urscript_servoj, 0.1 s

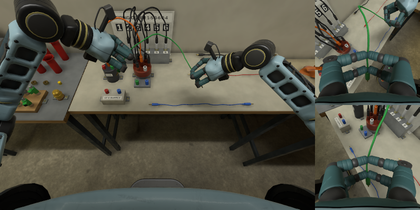R joints 41 54 -37 113 81 -65 72, 516 -135 182, 36 61 -71, 86 -51 0, 0, tips 19 -5 110, 19 7 110, -19 6 110, -19 -5 110. L joints 52 44 -32 121 77 -83 93, 481 92 291, 39 -59 -71, -83 -55 0, 0, tips 19 6 109, 19 -7 109, -19 -8 109, -19 8 109. Torso joints 735. Base. Head 0 57. Camera 120 2 572, 55 0 -84, 0 -100 0
servoj([0.7095, 0.9420, -0.6517, 1.9635, 1.4169, -1.1283, 1.2588]) # right
rq_move(255) # right
set_thumb([0.019, -0.005, 0.110]) # right
set_index([0.019, 0.007, 0.110]) # right
set_middle([-0.019, 0.006, 0.110]) # right
set_ring([-0.019, -0.005, 0.110]) # right
servoj([0.9104, 0.7685, -0.5500, 2.1152, 1.3475, -1.4495, 1.6157]) # left
rq_move(255) # left
set_thumb([0.019, 0.006, 0.109]) # left
set_index([0.019, -0.007, 0.109]) # left
set_middle([-0.019, -0.008, 0.109]) # left
set_ring([-0.019, 0.008, 0.109]) # left
set_torso([0.735])
set_base([0.000, 0.000, 0.0000])
set_head([0.0017, 0.9932])

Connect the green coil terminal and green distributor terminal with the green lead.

servoj([0.7095, 0.9407, -0.6513, 1.9557, 1.4213, -1.1282, 1.2513]) # right
set_thumb([0.019, 0.000, 0.107]) # right
set_index([0.019, 0.000, 0.105]) # right
set_middle([-0.019, 0.000, 0.106]) # right
set_ring([-0.019, 0.001, 0.106]) # right
servoj([0.9153, 0.7620, -0.5561, 2.1082, 1.3436, -1.4511, 1.6151]) # left
set_thumb([0.019, 0.002, 0.107]) # left
set_index([0.019, -0.002, 0.106]) # left
set_middle([-0.019, -0.004, 0.106]) # left
set_ring([-0.019, 0.004, 0.106]) # left
set_base([-0.011, 0.008, -0.0004])
set_head([-0.0005, 0.9931])
